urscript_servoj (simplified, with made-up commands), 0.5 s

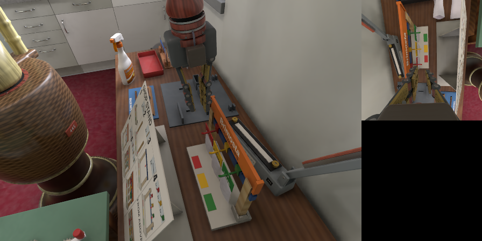R joints 4 18 29 85 4 42 62, 660 -29 933, 10 3 -99, -92 -37 -11, 21. Torso joints 191. Base. Camera 694 -404 1253, -15 69 -71, 99 16 -5
servoj([0.0660, 0.3183, 0.4993, 1.4838, 0.0621, 0.7375, 1.0793])
rq_move(214)
set_torso([0.191])
set_base([0.000, 0.000, 0.0000])

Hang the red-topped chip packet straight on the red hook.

servoj([0.1011, 0.1970, 0.4994, 1.5815, 0.0638, 0.7707, 1.0439])
rq_move(178)
